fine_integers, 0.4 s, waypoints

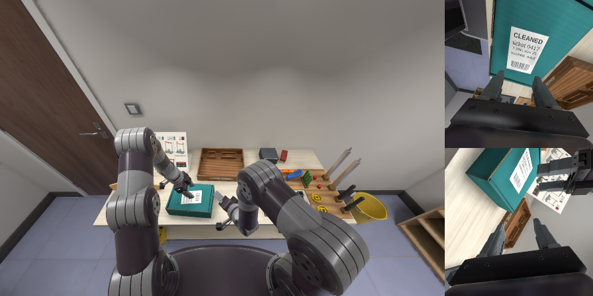R 391 8 197, 72 45 -53, 17 62 76, 60. L 449 171 163, 1 -38 -93, 100 9 -3, 60. Base. Camera 41 0 899, 71 0 -71, 0 -100 0
39068,831,19696,6332,22027,9495,5999,44865,17093,16329,19162,21044,-4030,5994,0,0,0

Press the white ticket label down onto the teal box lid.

39097,873,19614,6364,21979,9511,5998,43770,25066,18738,19141,20977,-4000,5994,-14,-26,4
